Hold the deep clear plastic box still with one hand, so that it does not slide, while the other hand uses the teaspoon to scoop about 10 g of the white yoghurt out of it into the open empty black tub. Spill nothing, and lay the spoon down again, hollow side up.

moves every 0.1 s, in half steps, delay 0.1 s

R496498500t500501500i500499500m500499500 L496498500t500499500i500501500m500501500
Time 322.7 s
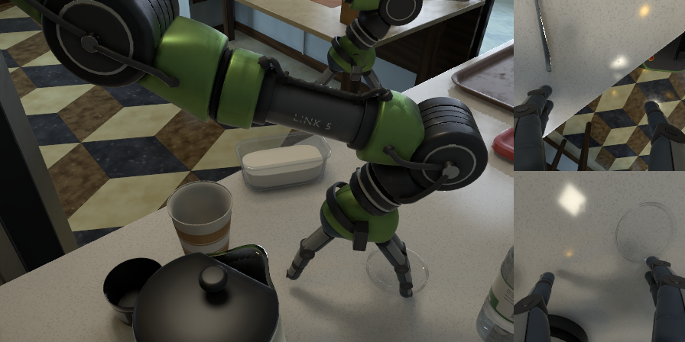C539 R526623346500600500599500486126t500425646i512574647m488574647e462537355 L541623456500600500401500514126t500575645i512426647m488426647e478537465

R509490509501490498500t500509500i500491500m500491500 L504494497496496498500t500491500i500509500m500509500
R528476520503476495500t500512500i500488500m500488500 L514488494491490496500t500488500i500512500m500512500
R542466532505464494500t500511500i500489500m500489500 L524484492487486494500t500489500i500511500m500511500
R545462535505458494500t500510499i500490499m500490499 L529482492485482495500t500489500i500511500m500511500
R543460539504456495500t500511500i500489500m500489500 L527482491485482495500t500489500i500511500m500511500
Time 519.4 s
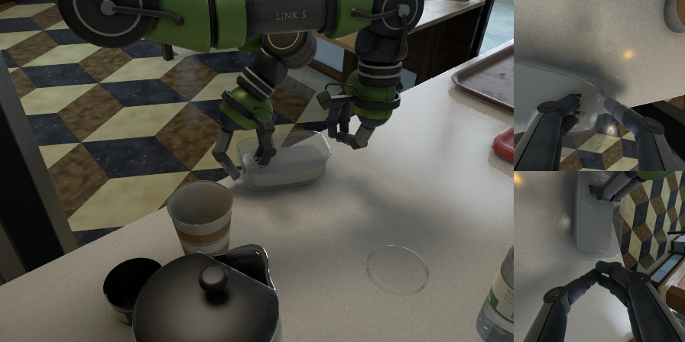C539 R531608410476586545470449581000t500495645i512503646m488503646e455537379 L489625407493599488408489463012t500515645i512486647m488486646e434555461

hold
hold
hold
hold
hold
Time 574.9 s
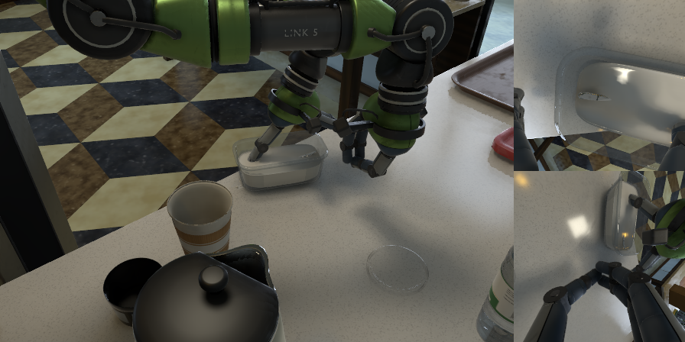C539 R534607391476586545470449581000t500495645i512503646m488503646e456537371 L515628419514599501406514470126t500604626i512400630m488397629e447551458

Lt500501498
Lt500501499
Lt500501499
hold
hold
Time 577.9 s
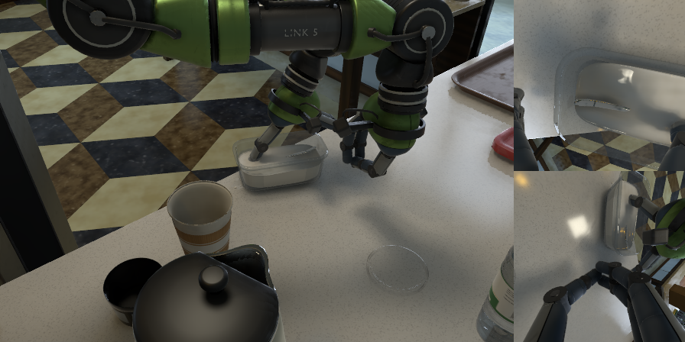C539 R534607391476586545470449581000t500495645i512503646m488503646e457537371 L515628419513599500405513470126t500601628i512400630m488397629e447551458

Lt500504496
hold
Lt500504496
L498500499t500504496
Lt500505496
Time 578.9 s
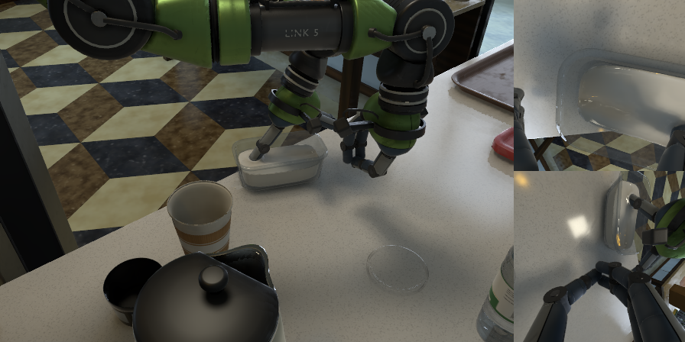C539 R534607391476586545470449581000t500495645i512503646m488503646e456537371 L515628419514599501406514470126t500606624i512400630m488397629e446551458

Lt500498501
hold
hold
hold
L500500500
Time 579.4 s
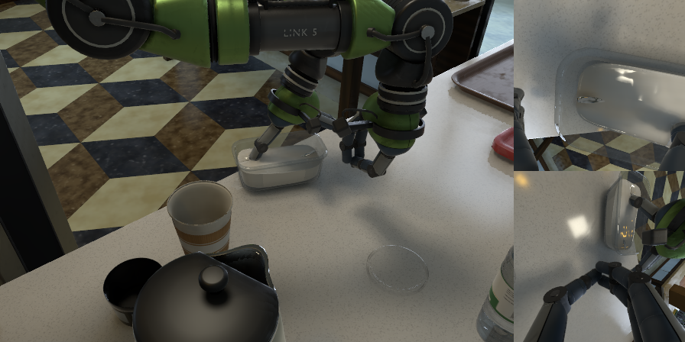C539 R534607391477586545470449581000t500495645i512503646m488503646e456537371 L515628419514599500405513470126t500602627i512400630m488397629e447551458

hold
hold
Lt500503497
hold
L499502502t500504496
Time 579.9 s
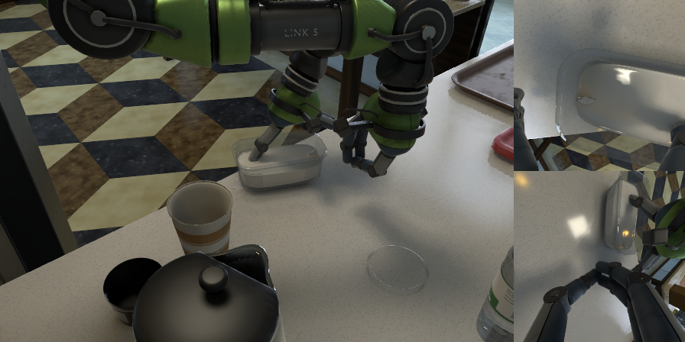C539 R534607391476586545470449581000t500495645i512503646m488503646e456537371 L515628419514599500405513470126t500602628i512400630m488397629e447551458

hold
hold
hold
L498500499
Lt500504496
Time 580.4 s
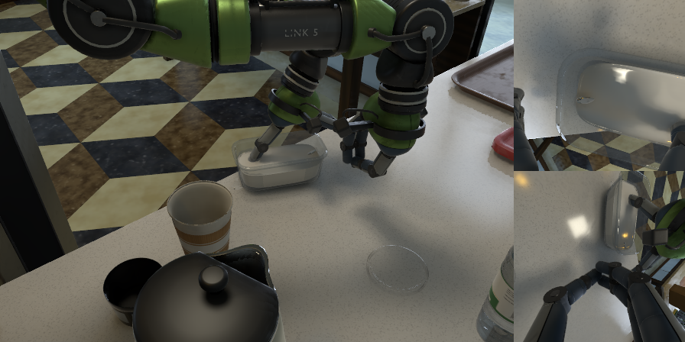C539 R534607391476586545470449581000t500495645i512503646m488503646e456537371 L515628419514599500406513470126t500602627i512400630m488397629e447551458

hold
hold
hold
hold
hold
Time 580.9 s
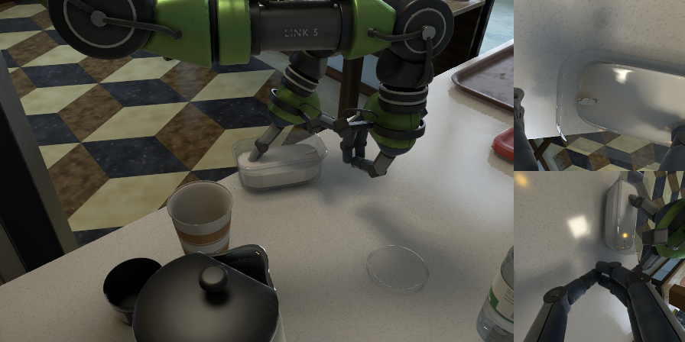C539 R534607391476586545470449581000t500495645i512503646m488503646e456537371 L515628419514599500406513470126t500603627i512400630m488397629e447551458

hold
hold
hold
hold
hold
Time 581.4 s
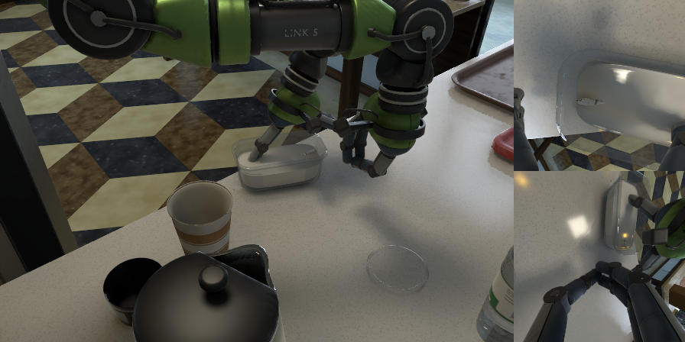C539 R534607391476586545470449581000t500495645i512503646m488503646e456537371 L515628418514599500406513470126t500603627i512400630m488397629e447551458

hold
Lt500504496
hold
hold
hold
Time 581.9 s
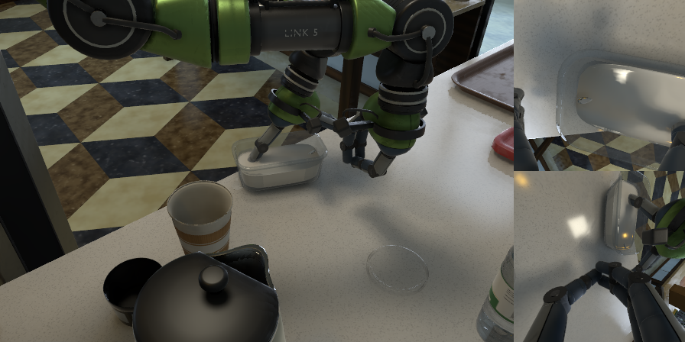C539 R534607391476586545470449581000t500495645i512503646m488503646e456537371 L515628418514599500406514470126t500604626i512400630m488397629e447551458

Lt500503497
hold
hold
L497502501t500502498
L497500501t500501498
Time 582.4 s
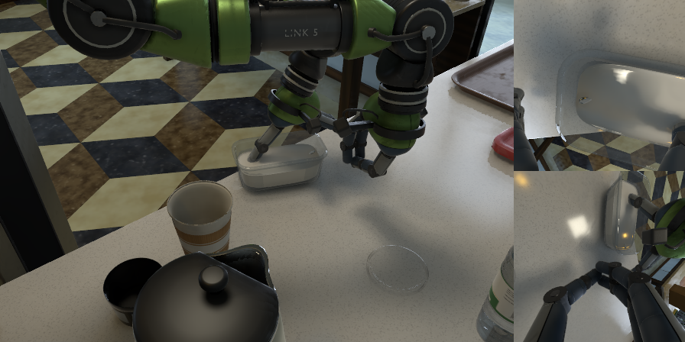C539 R534607391476586545470449581000t500495645i512503646m488503646e456537371 L515628418514599501406514470126t500605625i512400630m488397629e446551458

Lt500501499
L499500502t500501499
hold
hold
Lt500500499
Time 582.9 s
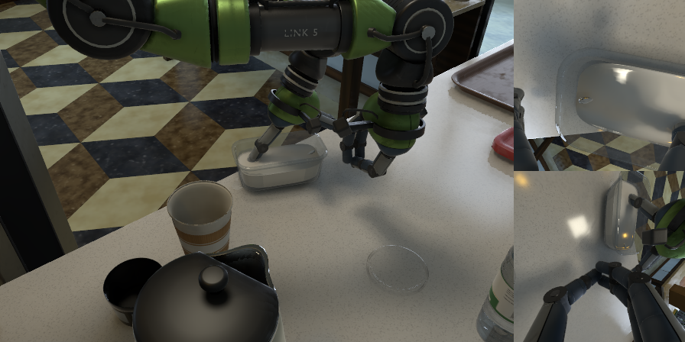C539 R534607391476586545470449581000t500495645i512503646m488503646e456537371 L515628419514599501406514470126t500605625i512400630m488397629e447551458

hold
Lt500500499
Lt500502498
hold
hold
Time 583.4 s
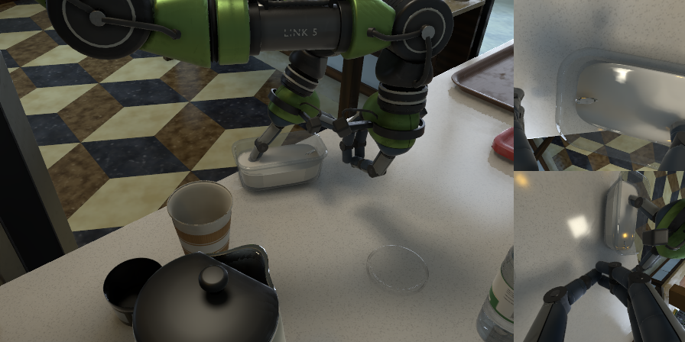C539 R534607391477586545470449581000t500495645i512503646m488503646e456537371 L515628419514599500405513470126t500601628i512400630m488397629e447551458

Lt500503497
hold
hold
hold
hold
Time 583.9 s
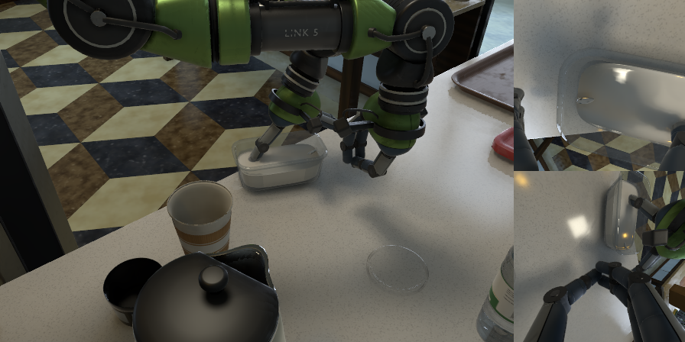C539 R534607391476586545470449581000t500495645i512503646m488503646e456537371 L515628419514599500406513470126t500603627i512400630m488397629e447551458

L498500499t500503497
hold
hold
hold
hold
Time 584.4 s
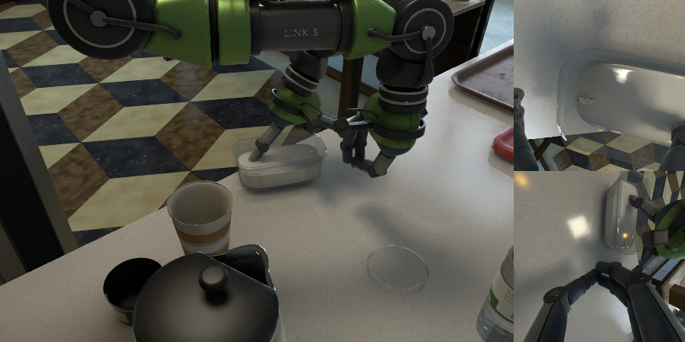C539 R534607391476586545470449581000t500495645i512503646m488503646e456537371 L515628419514599500406513470126t500603627i512400630m488397629e447551458

hold
hold
hold
hold
L498498499501500494500
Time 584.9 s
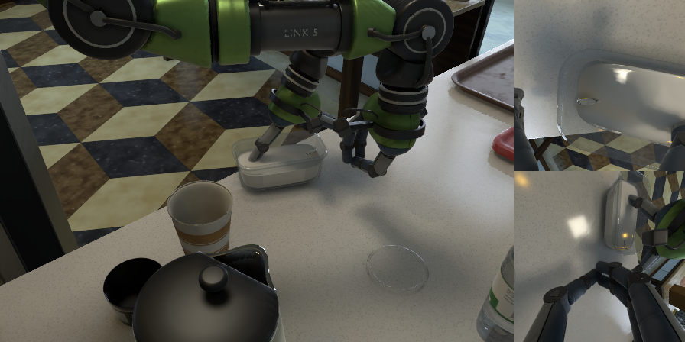C539 R534607391476586545470449581000t500495645i512503646m488503646e456537371 L515628419514599500406514470126t500603627i512400630m488397629e447551458

L498494499501500489500
L497492501501500485500
L497496501501498485500
L496496503502498483500
L497496501502500483500
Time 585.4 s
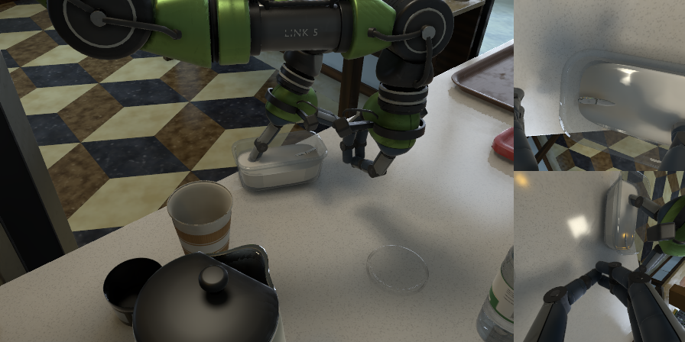C539 R534607391476586545470449581000t500495645i512503646m488503646e456537371 L515627419520598500407519470126t500604626i512400630m488397629e443552459

L496498500502500483500
L496496498503500481500
L496498500503500481500
L494498499503500479500t500501499
L493498501503498479500
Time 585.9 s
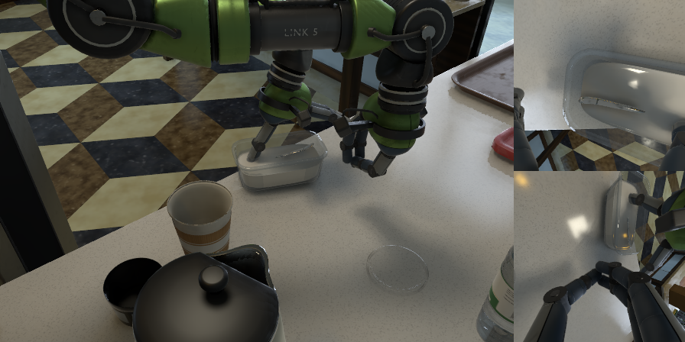C539 R534607391476586545470449581000t500495645i512503646m488503646e457537371 L515624419529596500409528470126t500604626i512400630m488397629e438554461

L493498501503498479500t500500499
L494502499502500483500
L496504498503500486500t500499500
L500506500
L502504501
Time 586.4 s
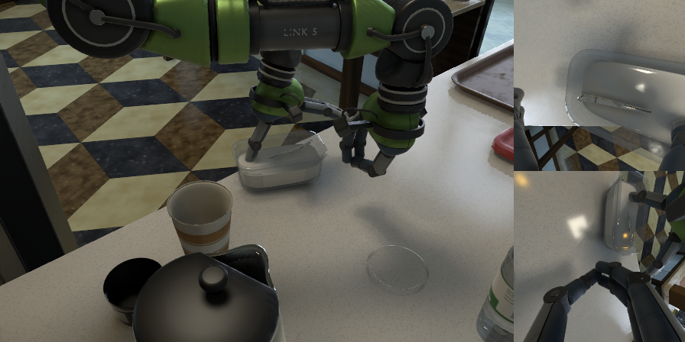C539 R534607391477586545470449581000t500495645i512503646m488503646e457537371 L514622419536593500411534470126t500602627i512400630m488397629e433556463

Lt500502498
hold
hold
Lt500502498
hold
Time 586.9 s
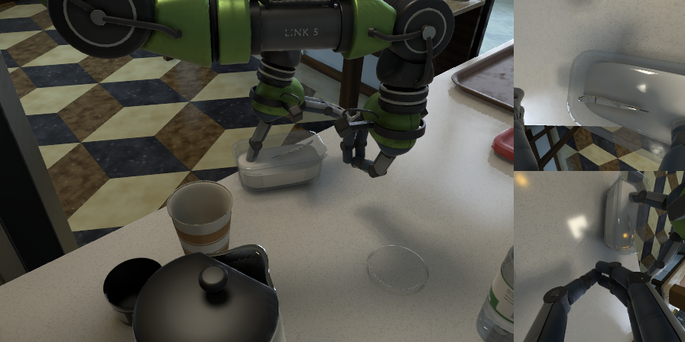C539 R534607391476586545470449581000t500495645i512503646m488503646e457537371 L515622419537593500411535470126t500603627i512400630m488397629e433556463

hold
L497504501
hold
L497502501
hold
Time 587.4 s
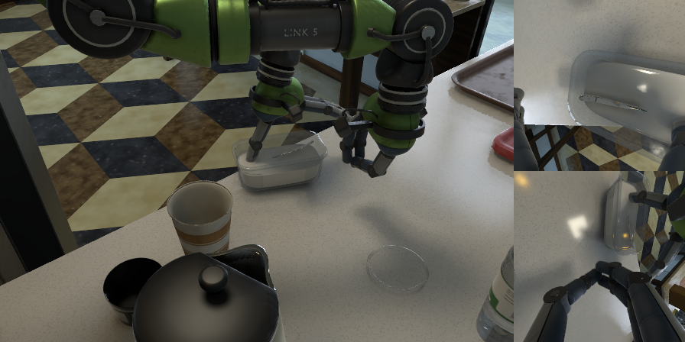C539 R534607391476586545470449581000t500495645i512503646m488503646e457537371 L515622419538593501412536470126t500603626i512400630m488397629e433556463

L498502499
L498502499
hold
hold
L497500501
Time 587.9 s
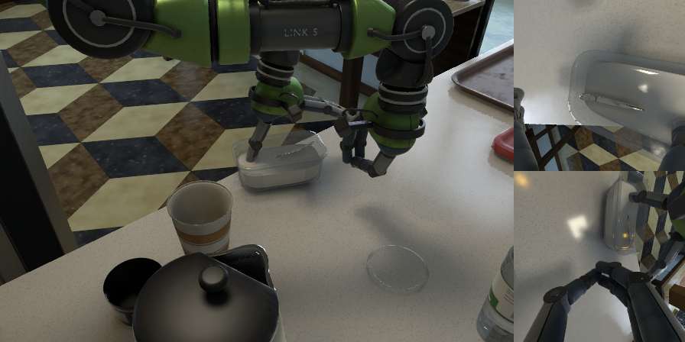C539 R534607391476586545470449581000t500495645i512503646m488503646e457537371 L515622419538592501412537470126t500603626i512400630m488397629e432556463

hold
hold
L498502499
hold
hold
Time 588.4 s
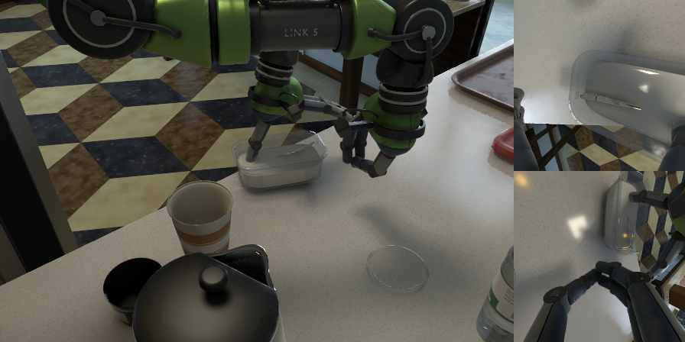C539 R534607391476586545470449581000t500495645i512503646m488503646e457537371 L515622419539592501412537470126t500603627i512400630m488397629e432556463

Lt500501499
hold
hold
L497500501
hold
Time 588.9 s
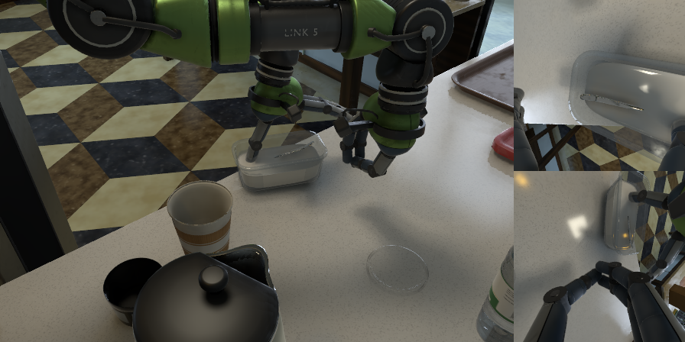C539 R534607391476586545470449581000t500495645i512503646m488503646e457537371 L515622419539592501412537470126t500603626i512400630m488397629e432556463

L497502501
hold
hold
hold
hold
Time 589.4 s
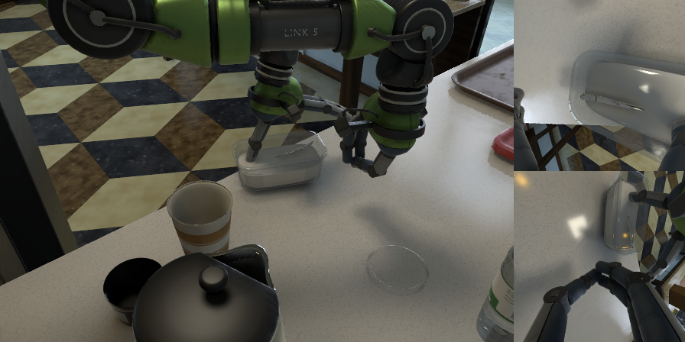C539 R534607391476586545470449581000t500495645i512503646m488503646e456537371 L515621419539592501412538470126t500603626i512400630m488397629e432556463

hold
hold
hold
Lt500500499
Lt500500499
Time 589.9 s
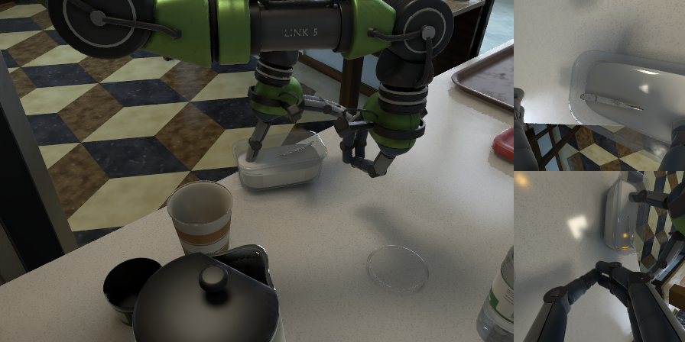C539 R534607391476586545470449581000t500495645i512503646m488503646e457537371 L515622419539592501412537470126t500603626i512400630m488397629e432556463

Lt500500499
L500502500t500502498
hold
Lt500504496
L500500500t500504496
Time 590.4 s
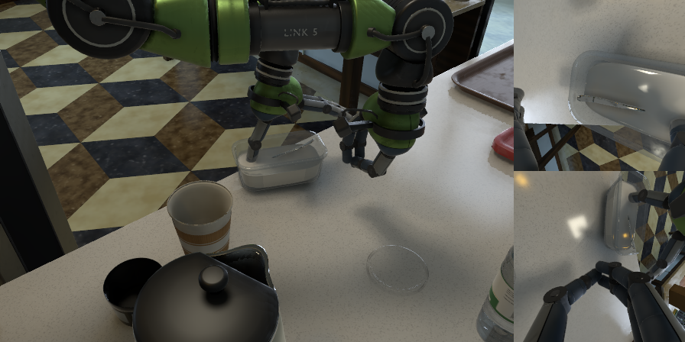C539 R534607391477586545470449581000t500495645i512503646m488503646e457537371 L514621419539592501412537470126t500601628i512400630m488397629e432556463

Lt500504496
Lt500505496
L497502501t500505495
L497502501
Lt500502498
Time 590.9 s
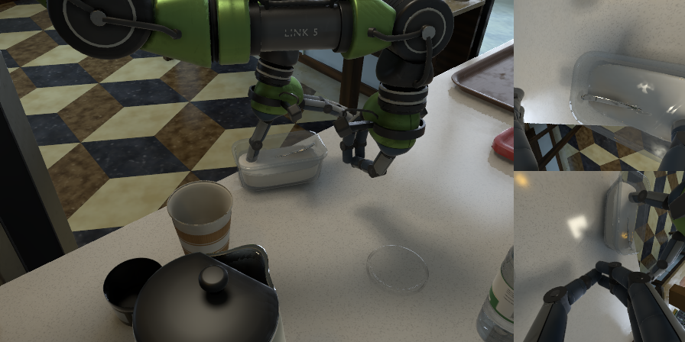C539 R534607391476586545470449581000t500495645i512503646m488503646e457537371 L515621419539592501412538470126t500604626i512400630m488397629e432556463

hold
hold
L497500501501500498500
L497500501
Lt500501499
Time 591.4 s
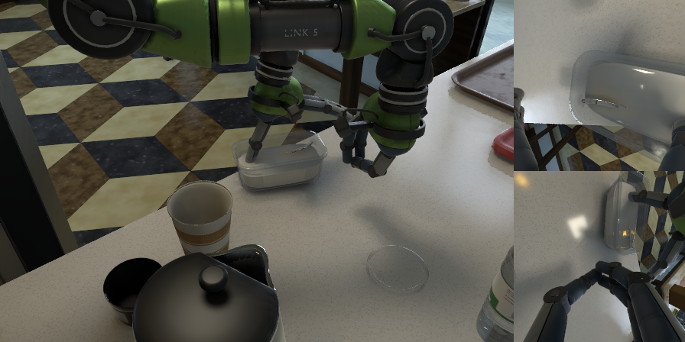C539 R534607391476586545470449581000t500495645i512503646m488503646e456537371 L515621419539592501412538470126t500605625i512400630m488397629e432556463

L498502499
hold
Lt500499500
hold
hold
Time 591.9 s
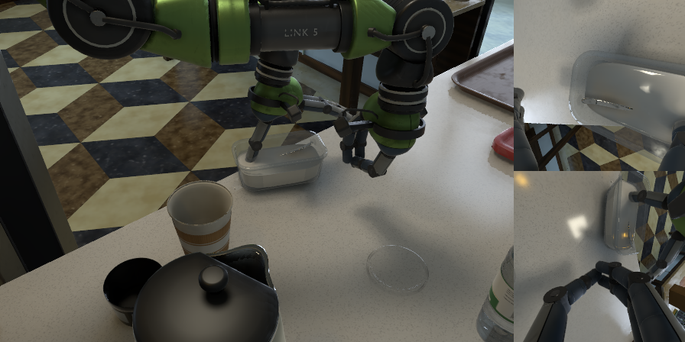C539 R534607391476586545470449581000t500495645i512503646m488503646e456537371 L515622419539592501412538470126t500604625i512400630m488397629e432556463

Lt500502498
hold
hold
L499500502t500503497
Lt500503497
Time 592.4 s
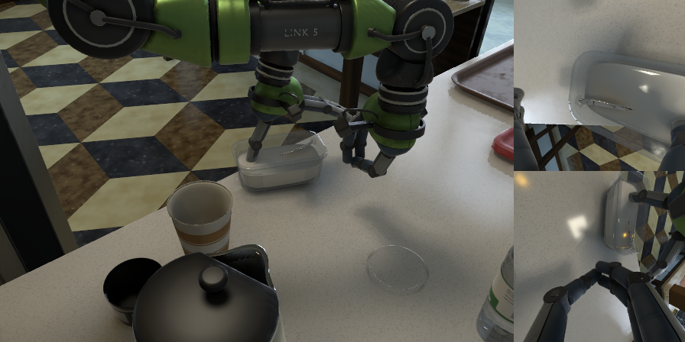C539 R534607391476586545470449581000t500495645i512503646m488503646e457537371 L515622419539592501412537470126t500602627i512400630m488397629e432556463

hold
hold
Lt500504497
hold
hold
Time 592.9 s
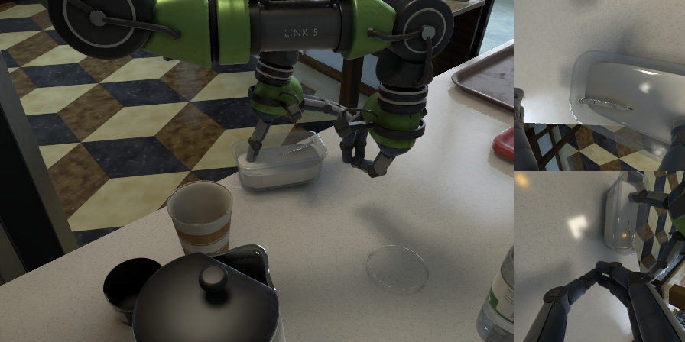C539 R534607391476586545470449581000t500495645i512503646m488503646e456537371 L515621419539592501412538470126t500604626i512400630m488397629e432556463

hold
Lt500499501
L498502499t500498501
hold
Lt500497502
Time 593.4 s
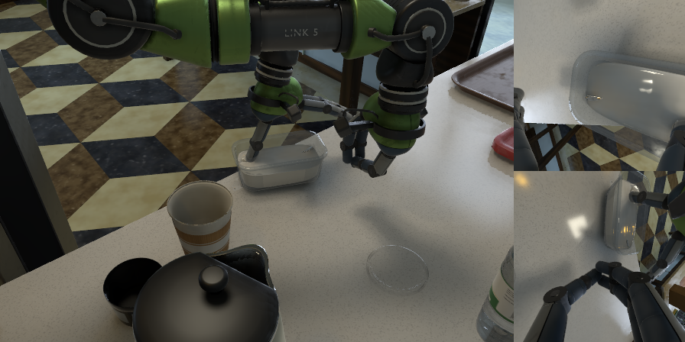C539 R534607391476586545470449581000t500495645i512503646m488503646e456537371 L515622419539592501412538470126t500606624i512400630m488397629e432556463

Lt500498501
hold
L501500503
Lt500502498
Lt500503497
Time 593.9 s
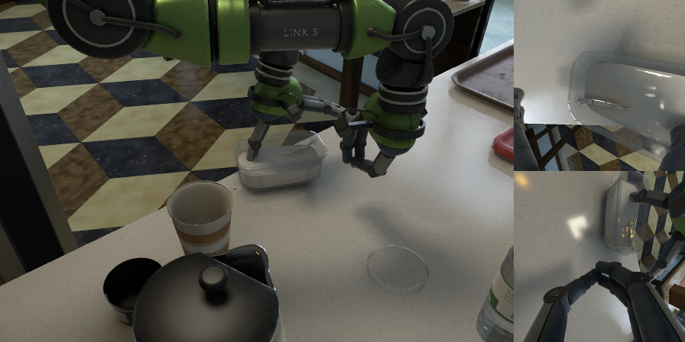C539 R534607391477586545470449581000t500495645i512503646m488503646e457537371 L514621419538592501412537470126t500600629i512400630m488397629e432556463

hold
Lt500504496
hold
Lt500505495
hold
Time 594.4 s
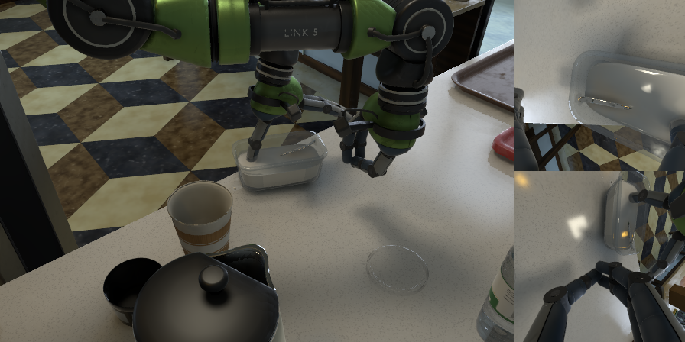C539 R534607391476586545470449581000t500495645i512503646m488503646e457537371 L514621419539592501412537470126t500601628i512400630m488397629e432556463

Lt500506495
hold
Lt500505495
hold
hold
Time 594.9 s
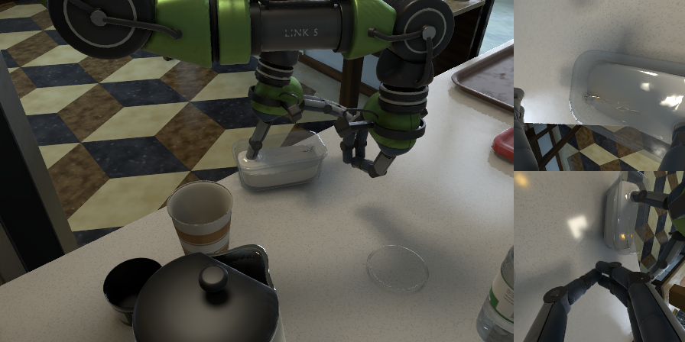C539 R534607391476586545470449581000t500495645i512503646m488503646e457537371 L515622419539592501412538470126t500606624i512400630m488397629e432556463

L498502499t500502498
L500502500
hold
Lt500502498
Lt500501499
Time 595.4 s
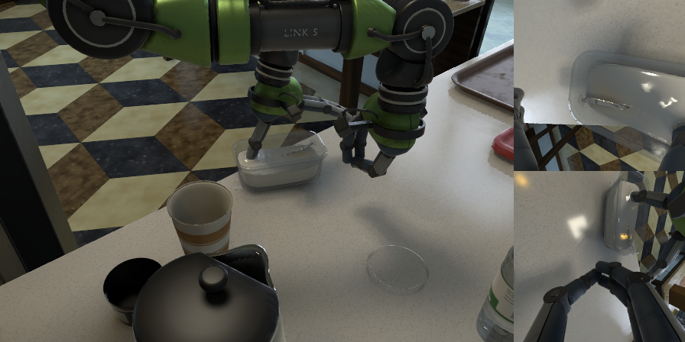C539 R534607391476586545470449581000t500495645i512503646m488503646e457537371 L515622419539592501412537470126t500605625i512400630m488397629e432556463

Lt500500499
hold
Lt500500499
Lt500502498
hold
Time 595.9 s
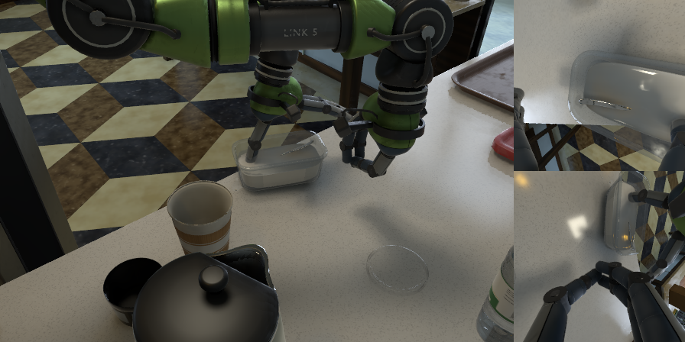C539 R534607391477586545470449581000t500495645i512503646m488503646e456537371 L514621419539592501412537470126t500601628i512400630m488397629e432556463

Lt500504496
L500500500
hold
Lt500504496
hold
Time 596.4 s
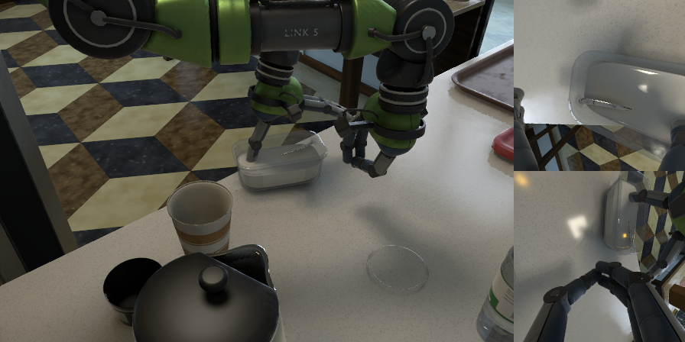C539 R534607391476586545470449581000t500495645i512503646m488503646e457537371 L514621419538592501412537470126t500602628i512400630m488397629e432556463

hold
Lt500505496
hold
Lt500503497
L497500501
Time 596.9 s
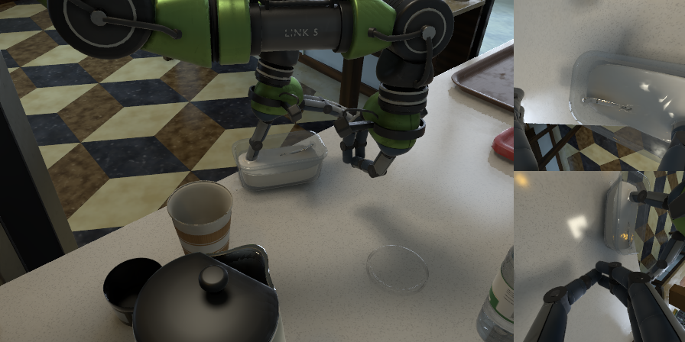C539 R534607391476586545470449581000t500495645i512503646m488503646e457537371 L515622419539592501412538470126t500606624i512400630m488397629e432556463

Lt500499500
Lt500499500
L499502502t500500499
Lt500501498
Lt500503497
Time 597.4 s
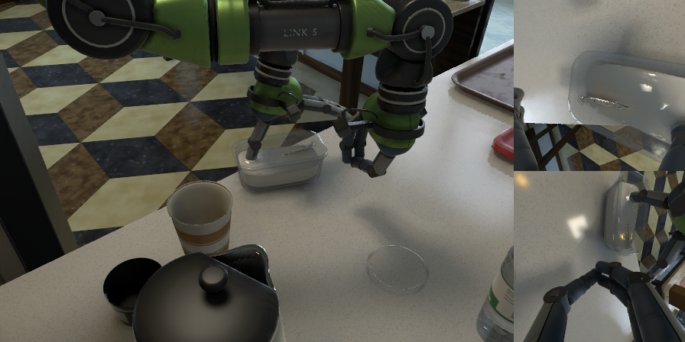C539 R534607391477586545470449581000t500495645i512503646m488503646e456537371 L514621419539592501412537470126t500602628i512400630m488397629e432556463

L500502500
Lt500505495
Lt500505495
hold
Lt500506495
